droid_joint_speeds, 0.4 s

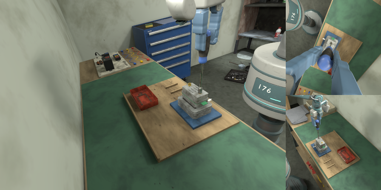R joints 10 15 103 0 63 77, 519 -82 1160, -1 0 -100, 100 7 -1, 32. Torso joints 243. Base. Camera 862 238 1317, -29 -77 -57, -87 46 -16

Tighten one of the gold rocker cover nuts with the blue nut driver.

[0.07, 0.00, 0.01, 0.02, -0.01, 2.04, 0.81, 0.000, 0.000, 0.000, 0.000]
